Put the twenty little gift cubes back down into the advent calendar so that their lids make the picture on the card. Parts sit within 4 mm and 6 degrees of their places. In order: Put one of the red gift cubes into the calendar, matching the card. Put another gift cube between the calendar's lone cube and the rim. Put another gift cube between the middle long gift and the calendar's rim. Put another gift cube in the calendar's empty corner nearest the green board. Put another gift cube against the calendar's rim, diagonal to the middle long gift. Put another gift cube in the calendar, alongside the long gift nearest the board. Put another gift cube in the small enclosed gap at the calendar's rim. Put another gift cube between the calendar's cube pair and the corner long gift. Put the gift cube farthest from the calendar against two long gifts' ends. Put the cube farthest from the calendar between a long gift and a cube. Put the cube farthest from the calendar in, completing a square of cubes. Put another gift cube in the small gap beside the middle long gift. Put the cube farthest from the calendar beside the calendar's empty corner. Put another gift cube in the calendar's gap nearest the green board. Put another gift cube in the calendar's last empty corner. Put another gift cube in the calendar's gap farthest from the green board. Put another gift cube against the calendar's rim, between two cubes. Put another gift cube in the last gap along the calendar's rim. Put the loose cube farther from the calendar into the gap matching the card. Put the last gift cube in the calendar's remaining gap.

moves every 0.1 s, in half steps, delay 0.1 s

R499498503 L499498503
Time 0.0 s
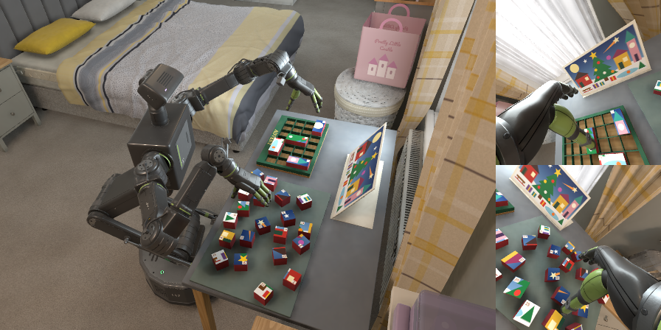C544 R490740462499600501599501486096t515488623i521606624m504606625r487607622l472604602e424726412 L545715556500600500401500513096t515512623i521394624m504394625r487393622l472396602e487706616

R499494503 L499496503
R498488501e500490500 L498488501e500490500
R498476501e498478501 L496476501e500478500
R499466503e500466500 L496464501e500468500
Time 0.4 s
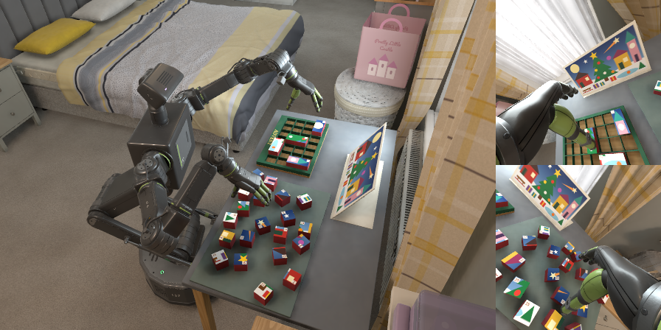C544 R491738462499600501599501485096t515488623i521606624m504606625r487607622l472604602e424725412 L545713556500600500401500513096t515512623i521394624m504394625r487393622l472396602e487705616

R497458503e503462501 L497458503e500462500
R497446503e503456501 L499448503e499454496
R498448501e503458501 L499450503e499456496
R498454501e503460501 L499456503e499460498
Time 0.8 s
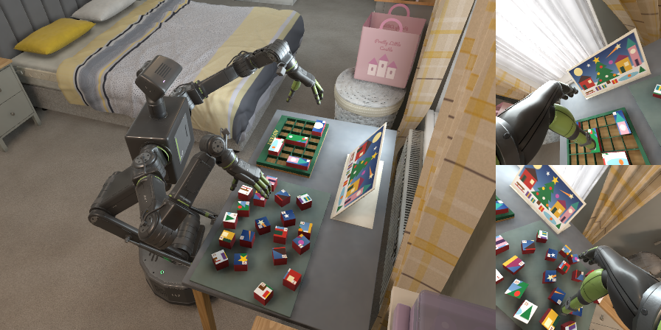C544 R490729462499600501599501486096t515488623i521606624m504606625r487607622l472604602e424717412 L545704556500600500401500513096t515512623i521394624m504394625r487393622l472396602e487696616

R499462503e500462500 L498460501e501462502
R499458503e500458500 L498458501e500460500
R499456503e500458500 L497456503e500460500
R497458503e500462500 L497460503e501462502
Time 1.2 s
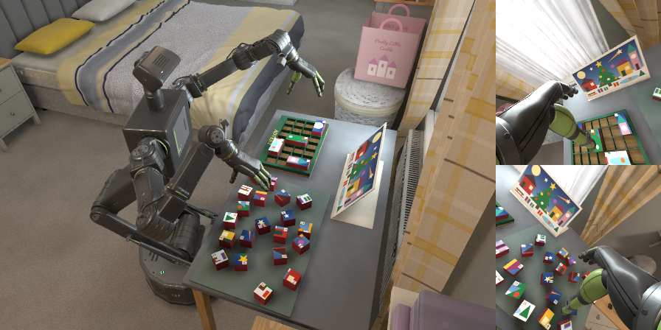C544 R491720462499600501599501485096t515488623i521606624m504606625r487607622l472604602e424708412 L545695556500600500401500513096t515512623i521394624m504394625r487393622l472396602e487687616

R497458503e500460500 L497458503e501460502
R498456501e500458500 L499456503e500458500
R498454501e500456500 L499454503e499456498
R499456503e500460500 L498458501e500460500
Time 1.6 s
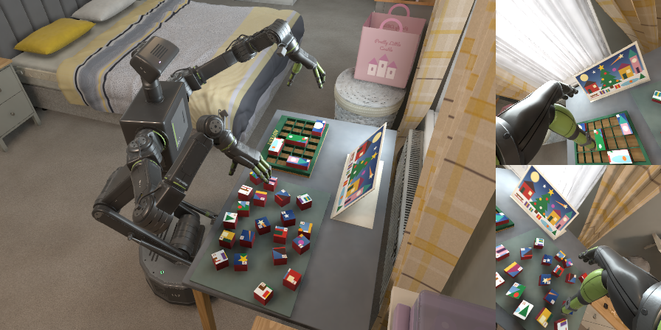C544 R491711462499600501599501486096t515488623i521606624m504606625r487607622l472604602e424699412 L545686556500600500401500513096t515512623i521394624m504394625r487393622l472396602e487679616

R499456503e500460500 L496458501e500460500
R497456503e502460499 L497456503e500460500
R497458503e500460500 L497456503e500460500
R499460503e500460500 L499458503e500460500
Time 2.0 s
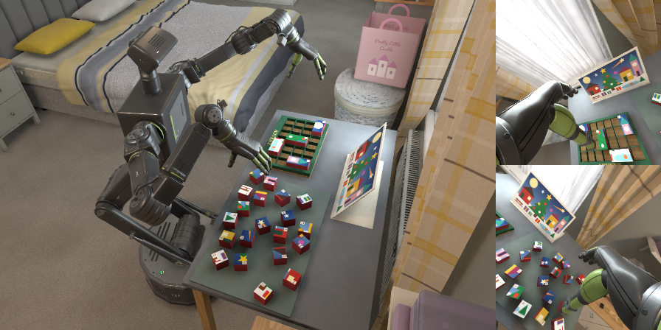C544 R490702462499600501599501486096t515488623i521606624m504606625r487607622l472604602e424690412 L545677556500600500401500513096t515512623i521394624m504394625r487393622l472396602e487670616

R498458501e500460500 L499460503e500462500
R498456501e500460500 L497458503e502460499
R497456503e500460500 L497456503e502460499
R497458503e500458500 L497458503e500460500
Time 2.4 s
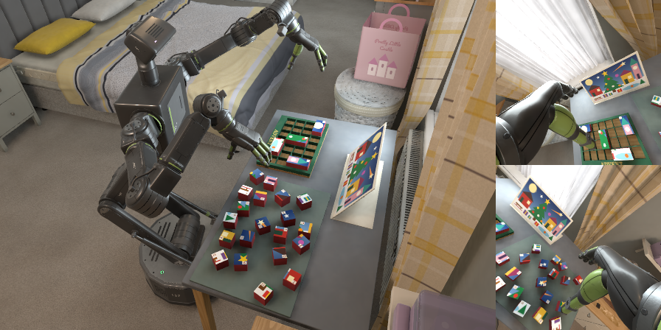C544 R491693461499600501599501486096t515488623i521606624m504606625r487607622l472604602e424681412 L545669556500600500401500513096t515512623i521394624m504394625r487393622l472396602e487661616

R497466503e497464499 L499466503e501466502
R499476503e497472499 L498476501e501474504
R499486503
L497496503
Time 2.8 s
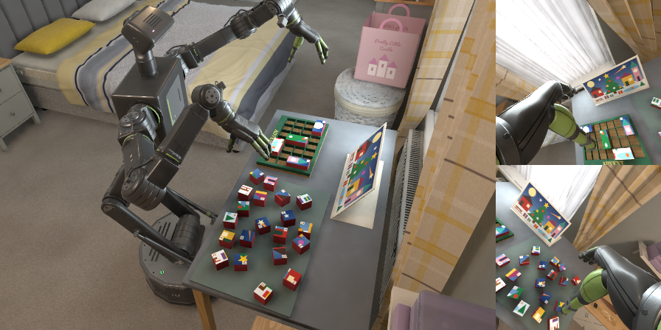C544 R491687462499600501599501486096t515488623i521606624m504606625r487607622l472604602e424673412 L545662556500600500401500513096t515512623i521394624m504394625r487393622l472396602e487653616

R496498501
hold
hold
hold
hold
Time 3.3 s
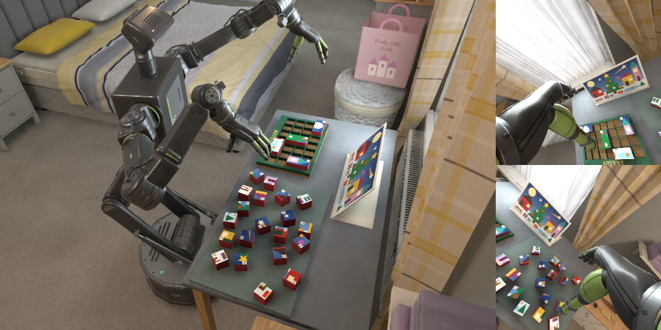C544 R490687462499600501599501486096t515488623i521606624m504606625r487607622l472604602e423673412 L545662556500600500401500513096t515512623i521394624m504394625r487393622l472396602e487653617

Li501500500r500513502l500503502
Li502500500m501500500r500546492l502524507
Li502500500m502500500r502560468l506556494
Lr503547450l507560465
Lr502519456l504536454
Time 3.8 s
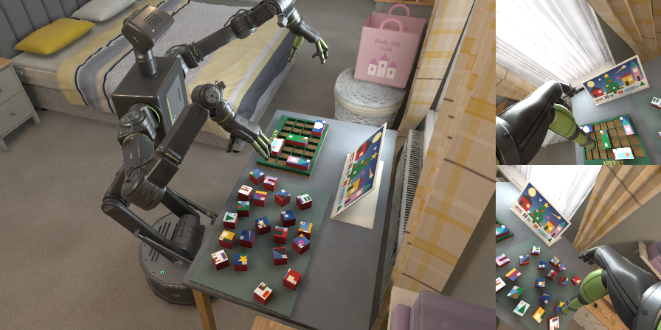C544 R491687462499600501599501486096t515488623i521606624m504606625r487607622l472604602e423673412 L545662556500600500401500513096t515512623i523395624m505394625r487441611l474426609e487653616

Lr501504477l501507468
Ll500499487
Lr500500498
Lr500500499l501500498 B500497498
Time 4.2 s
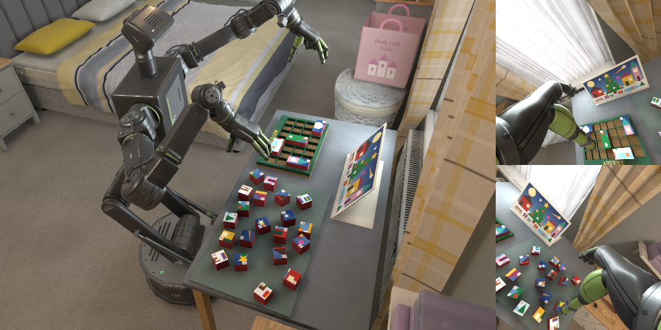C544 R491687462499600501599501486096t515488623i521606624m504606625r487607622l472604602e423673412 L545662556500600500401500513096t515512623i523394624m506394625r490460568l478461563e487653616

Ll501500498 B501489494
L497498499 B503478489
Ll500500499 B504467484
B504458479
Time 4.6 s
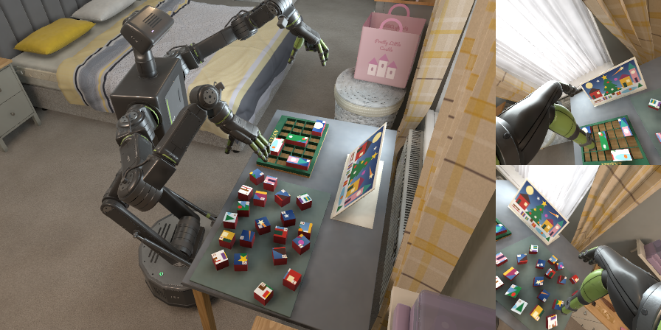C544 R489687458499600500599501484096t515488623i521606624m504606625r487607622l472604602e421673407 L545662551500600500401500515096t515512623i523394624m506394625r490460567l479461560e488653610

B504452475
B505447473
B505444472
B505443471
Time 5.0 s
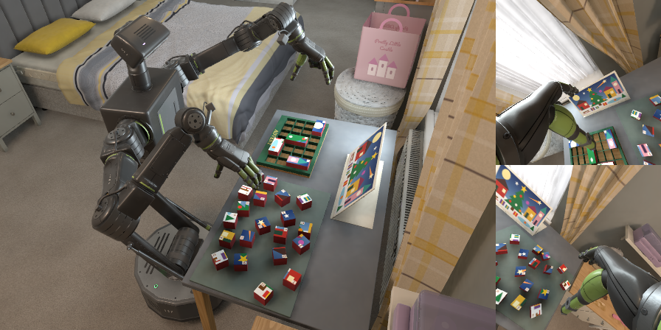C544 R481687429499600501597501477096t515488623i521606624m504606625r487607622l472604602e410673386 L544663518500600500402500522096t515512623i523394624m506394625r490460567l479461560e492653584

B505443471
B505446472
B505451475
B504458478
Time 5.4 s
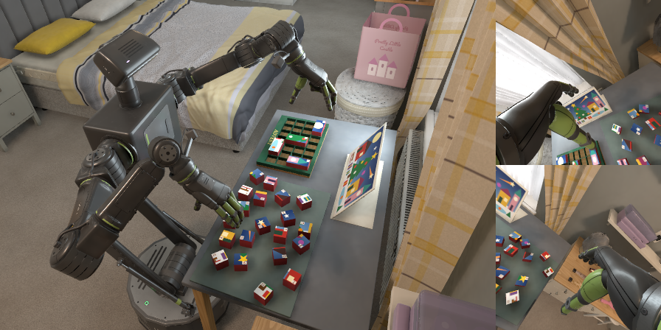C544 R470687398499600501595501469096t515488623i521606624m504606625r487607622l472604602e395673361 L539662482500600501405500530096t515512623i523394624m506394625r490460567l479461560e493653552

B503467483
B503477488
B502487494
hold
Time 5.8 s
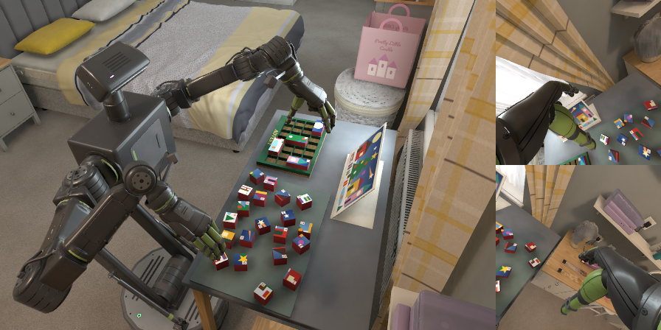C544 R461687379499600501593501464096t515488623i521606624m504606625r487607622l472604602e385673347 L535662459500600501406500535096t515512623i523394624m506394625r490460567l479461560e493653532

hold
hold
hold
hold
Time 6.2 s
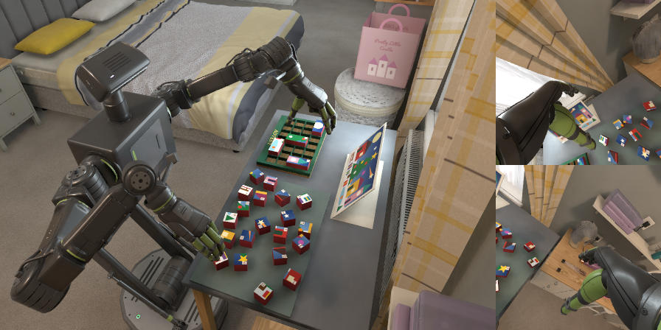C544 R461687380499600501593501464096t515488623i521606624m504606625r487607622l472604602e385673346 L535663459500600500407500536096t515512623i523394624m506394625r490460567l479461560e493653531

hold
hold
hold
hold
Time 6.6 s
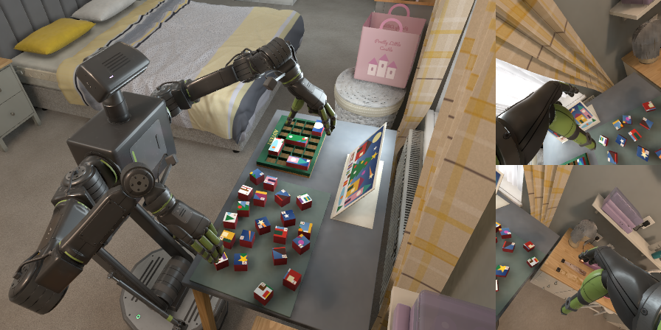C544 R460687378499600501593501463096t515488623i521606624m504606625r487607622l472604602e384673346 L535662458500600501407500536096t515512623i523394624m506394625r490460567l479461560e493653530

R496498491 L498514505t500490501i500514501m500511500
R493498472 L499536503t500488501i500515501m500512500
R486498449 L498566501t500486501i501512500m500512500
R475498432 L497590499t500488500i501511500m500512500
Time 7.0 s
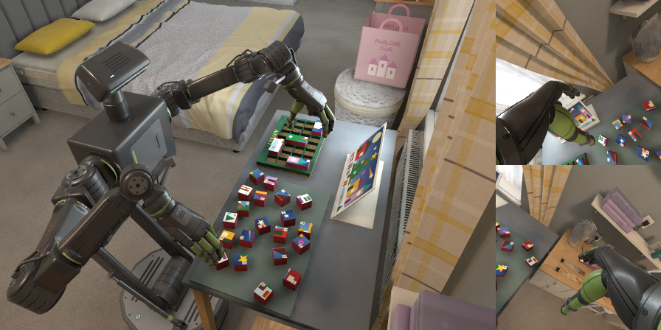C544 R460687376499600501593501463096t515488623i521606624m504606625r487607622l472604602e382674346 L535666458500600501407500536084t515504624i523407626m506403625r490460567l479461560e493655531

R453496424 L497610497t500488500i500505500m500512500
R429496425 L499622496t500495500i500505500m500505500e511562523
R414498435497500499500 L496628495500502500500t500496500i500503500m500504500e509562518
R410498452 L494626490t500497500i500503500r500499499e506562515
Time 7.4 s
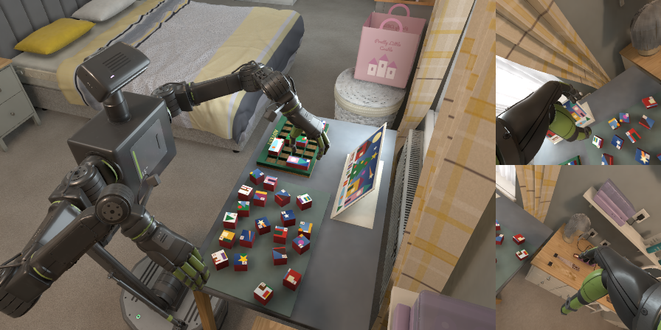C544 R451687360499600501593501463096t515488623i521606624m504606625r487607622l472604602e366677346 L535689457500600501407500536060t515490624i524416625m506416625r490460567l479461560e496668537

R425498469 L494626485498504501500t500498500e505562507
R450498481 L497626482t500496500i500503500m500503500
R477498492 L497626475500504500500t499500500i499500500m500501500
R494498500 L494624468500506500500t500501500i500499500
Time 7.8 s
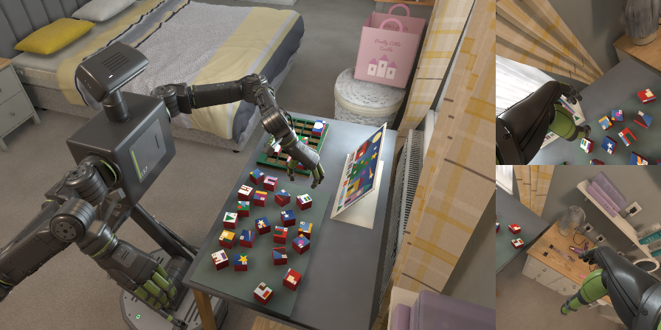C544 R435687352500600500593500463096t515488623i521606624m504606625r487607622l472604602e349680351 L534717454500600500407500538054t515488624i524419625m506418625r490459566l479461560e497681538

L493620460500506500500e499558470
L488616453500508500500e497556460
L485606441497510499500e496552446
L483600429497512499500e492550436
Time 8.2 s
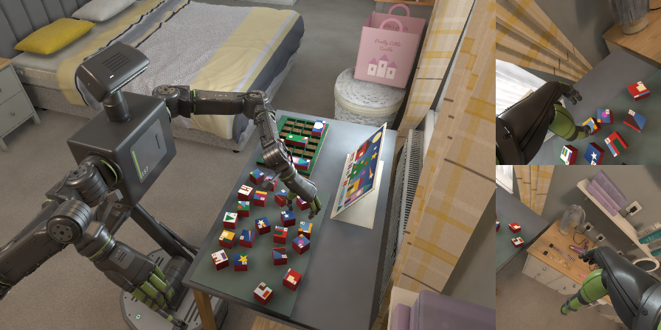C544 R434687351500600500593500463096t515488623i521606624m504606625r487607622l472604602e349680351 L532743445499600501410499543055t515488624i524418625m506419625r490459566l479461560e497694532

L481590413499514498500e487546417
L479576403499516498500e481542404
L481556402499516498500e477530404
L482540410499514498500e474522412
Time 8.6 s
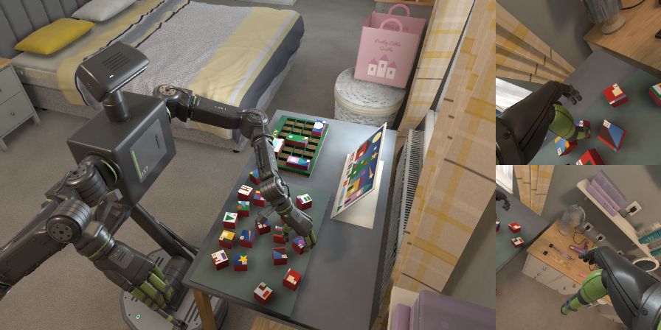C544 R434687351500600500593500463096t515488623i521606624m504606625r487607622l472604602e349680351 L528764427500600501414499552055t515488624i524418625m506419625r490459566l479461560e494704515

L485522431497510499500e476514430
L489514455497508499500e482508454
L494504481
L499498496
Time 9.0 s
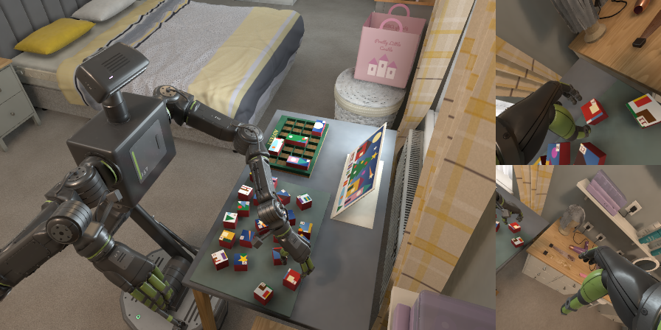C544 R434687351500600500593500463096t515488623i521606624m504606625r487607622l472604602e349680351 L525771411500600501419499559055t515488624i524418625m506419625r490459566l479461560e489707500

hold
hold
hold
hold
R497496503 L499494503
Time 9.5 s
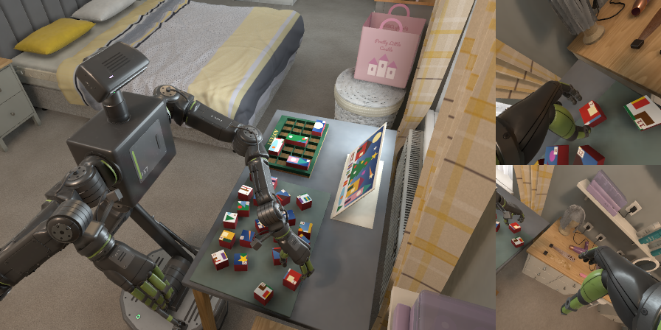C544 R434687352500600500593500463096t515488623i521606624m504606625r487607622l472604602e349680351 L525771410500600500419500559055t515488624i524418625m506419625r490459566l479461560e489707499

L497494503
hold
R498496505
hold
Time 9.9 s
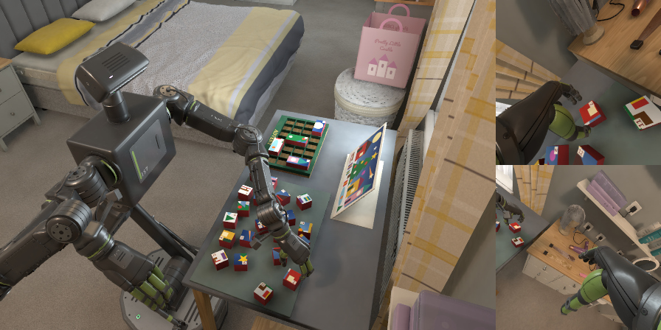C544 R434687352500600500593500463096t515488623i521606624m504606625r487607622l472604602e349680351 L524770410500600500420500559055t515488624i524418625m506419625r490459566l479461560e489707500

hold
L499512496500496500500
L497526493500492500500
L495534493500492500500
L497532499t500495500i500505500m500505500
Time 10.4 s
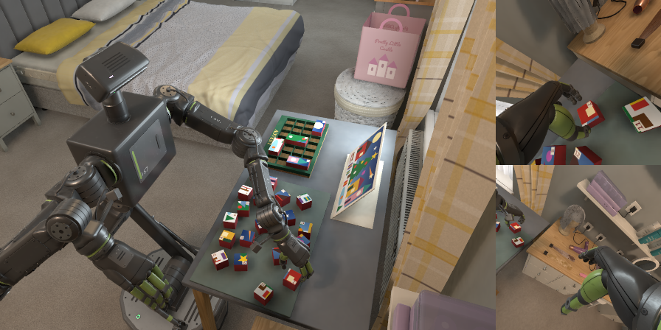C544 R434687352500600500593500463096t515488623i521606624m504606625r487607622l472604602e349680351 L524773409500600500418500557055t515488624i524418625m506419625r490459566l479461560e488709497

L499522503
L500514504t500495500i500505500m501505500
Lt500496500i500505500m501505500
L499500503t500496500i500505500m500505500
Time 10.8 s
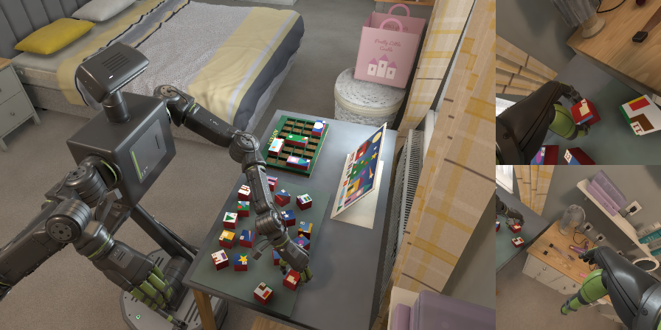C544 R434687352500600500593500463096t515488623i521606624m504606625r487607622l472604602e349680351 L524779409500600501417500556046t515484624i524423626m506424625r490459566l479461560e486712496

Lt500501500i500505500m499500500
Lt500496499i500501499m500502499
Lt501490498i499503499m500504498r500500498l500499498
Lt501484497i499505499m500507498r500500497l501500497
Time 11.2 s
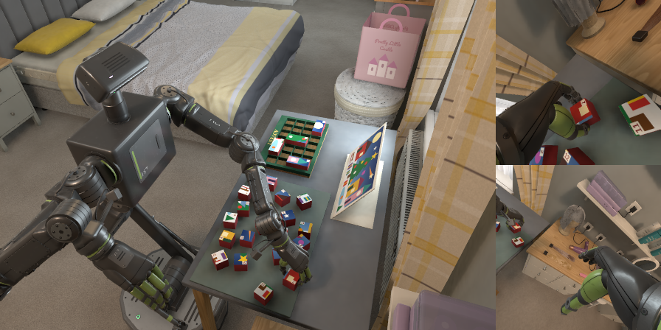C544 R434687352500600500593500463096t515488623i521606624m504606625r487607622l472604602e349680351 L524779409500600501417500556043t515484624i524426626m506426625r490459566l479461560e486712496

Li499507499r500500497l501499497
Lm500508498r500500497l501499497
Lr500500497
Lr500500497l500500498
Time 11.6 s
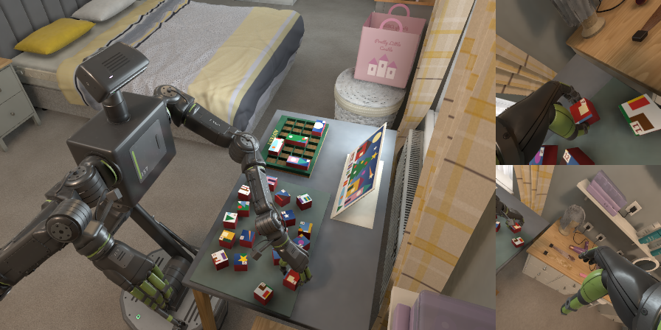C544 R434687352500600500593500463096t515488623i521606624m504606625r487607622l472604602e349680351 L524780409500600501417500556041t515482624i523426625m506426625r490459562l479460556e486712496

hold
Lr500499497l500500498
L499490503
L499474503
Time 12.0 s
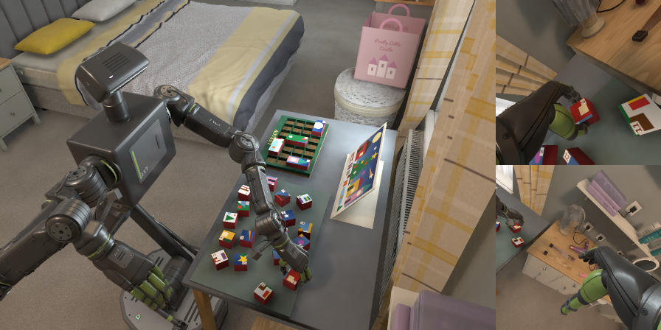C544 R434687352500600500593500463096t515488623i521606624m504606625r487607622l472604602e349680351 L524779409500600501417500556041t515482624i523426625m506426625r490459558l479460553e486712496

L499456503r499499498l500499498
L499442503
L501442513500498500500e517468515
L500450528500494500500
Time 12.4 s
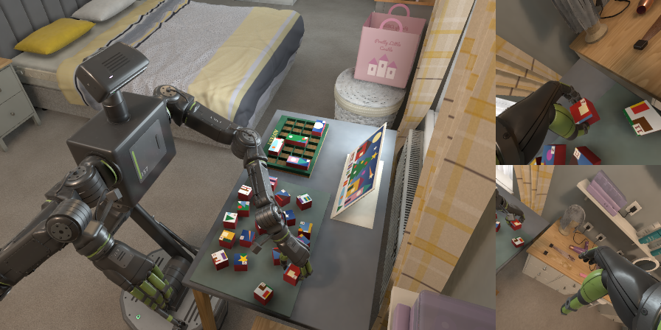C544 R434687352500600500593500463096t515488623i521606624m504606625r487607622l472604602e349680351 L524770409501600500417500555041t515482624i523426625m506426625r490458556l478459551e488709497

L505462556502488499500
L508476585503480501500
L513486609501474502500
L513494626501470502500e518494594
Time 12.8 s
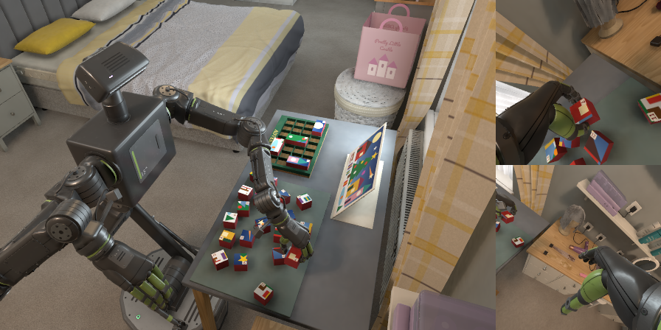C544 R434687352500600500593500463096t515488623i521606624m504606625r487607622l472604602e349680351 L526763423500600501411500546041t515482624i523426625m506426625r490458556l478459551e493704508

L513498637503466501500
L513498637504466500500
L513500637504466500500
L513500637503466503500e491492592
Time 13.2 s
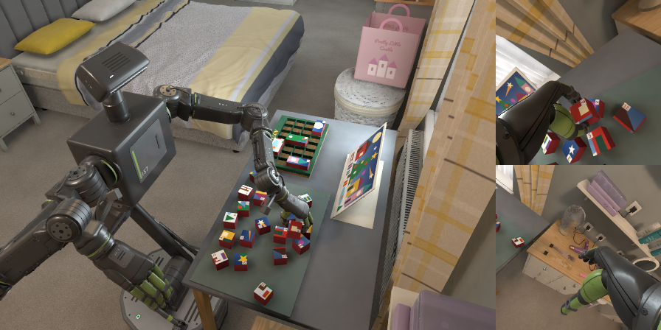C544 R434687352500600500593500463096t515488623i521606624m504606625r487607622l472604602e349680351 L529763451500600502403500523041t515482624i523426625m506426625r490458556l478459551e495704529

L515500636503466501500e486488589
L515498636504466500500e480488590
L513500637504466500500e474490586
L514500634503466501500e470486583
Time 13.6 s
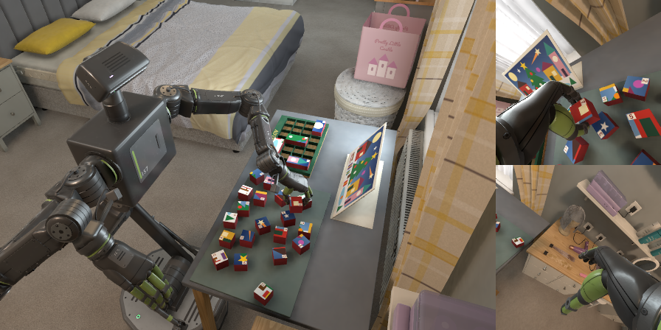C544 R434687352500600500593500463096t515488623i521606624m504606625r487607622l472604602e349680351 L533763480499600504400499498041t515482624i523426625m506426625r490458556l478459551e492702550

L515500636503466501500e465486580
L513500637504466500500e461488576
L513498637504466499500e461480569
L514498634504466499500
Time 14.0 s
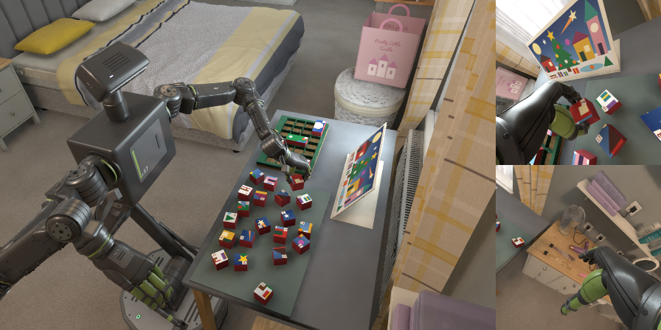C544 R434687352500600500593500463096t515488623i521606624m504606625r487607622l472604602e349680351 L536763509498600506404500473041t515482624i523426625m506426625r490458556l478459551e485699567

L514498634504466499500
L514498634504466499500
R498498501 L514500634504466499500
L514498634504466499500
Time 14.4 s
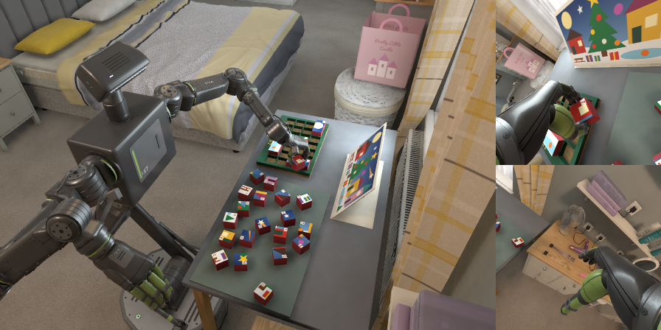C544 R434687352500600500593500463096t515488623i521606624m504606625r487607622l472604602e349680351 L540763538497600508414501449041t515482624i523426625m506426625r490458556l478459551e476696580

L514498632504466499500
L513498635504466499500
L514498634504466499500
L514498632503466497500e482486516
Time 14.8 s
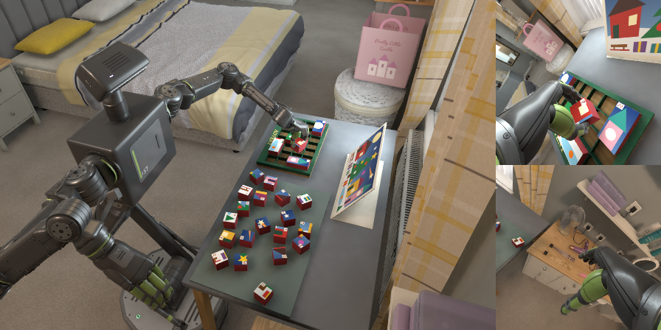C544 R434687352500600500593500463096t515488623i521606624m504606625r487607622l472604602e349680351 L543763567496600509429504429041t515482624i523426625m506426625r490458556l478459551e468693588

L514498632503468497500e487486511
L514500632505468496500
L513502626506468498500
L511504610504472499500
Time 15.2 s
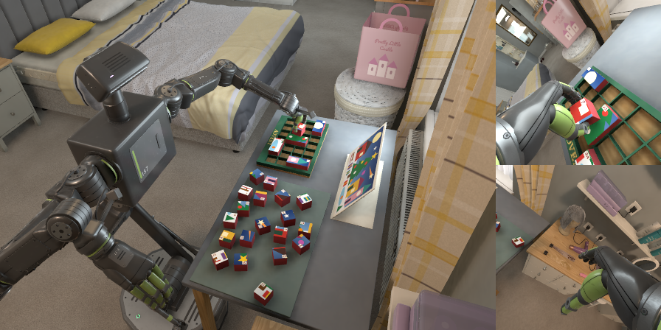C544 R434687352500600500593500463096t515488623i521606624m504606625r487607622l472604602e349680351 L546763595496599510449507414041t515482624i523426625m506426625r490458556l478459551e466691590

L509508587504478499500
L507506560503484497500
L504504533
L499500513502496499500
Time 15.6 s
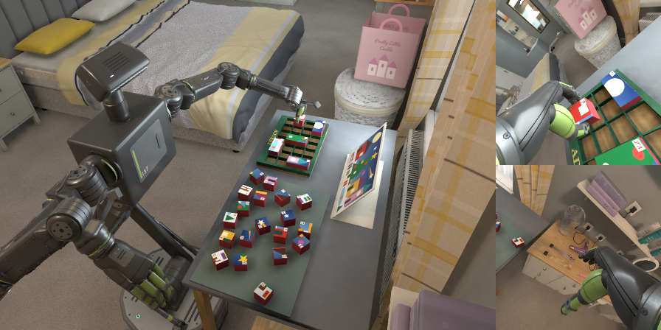C544 R434687352500600500593500463096t515488623i521606624m504606625r487607622l472604602e349680351 L549765612495599511462508408041t515482624i523426625m506426625r490458556l478459551e468693588

L498498501
hold
hold
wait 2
L499498496
